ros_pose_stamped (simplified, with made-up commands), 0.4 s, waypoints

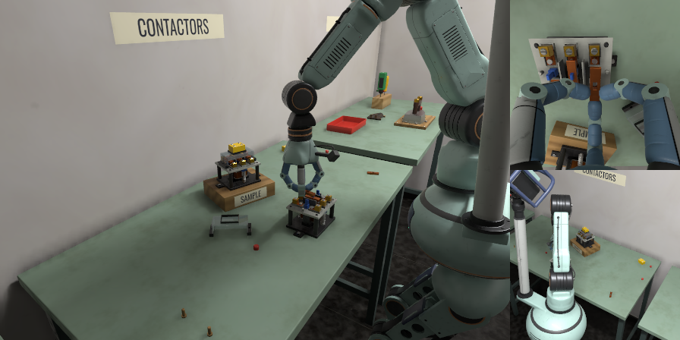R 308 283 108, -8 1 -100, 52 85 -3, 12, tips 0 -15 132, 12 8 132, -11 6 132. Base. Camera -38 963 512, 54 -74 -41, -81 -58 -3
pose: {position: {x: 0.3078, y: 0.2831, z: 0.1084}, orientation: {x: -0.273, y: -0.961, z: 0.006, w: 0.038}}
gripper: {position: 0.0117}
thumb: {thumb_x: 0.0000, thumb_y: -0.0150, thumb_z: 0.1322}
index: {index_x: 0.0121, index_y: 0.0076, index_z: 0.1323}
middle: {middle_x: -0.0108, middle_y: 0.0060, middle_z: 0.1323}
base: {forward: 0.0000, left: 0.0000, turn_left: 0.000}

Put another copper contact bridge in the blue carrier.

pose: {position: {x: 0.3080, y: 0.2841, z: 0.1004}, orientation: {x: -0.275, y: -0.961, z: 0.004, w: 0.039}}
gripper: {position: 0.0000}
thumb: {thumb_x: 0.0000, thumb_y: -0.0126, thumb_z: 0.1304}
index: {index_x: 0.0082, index_y: 0.0027, index_z: 0.1285}
middle: {middle_x: -0.0103, middle_y: 0.0058, middle_z: 0.1322}
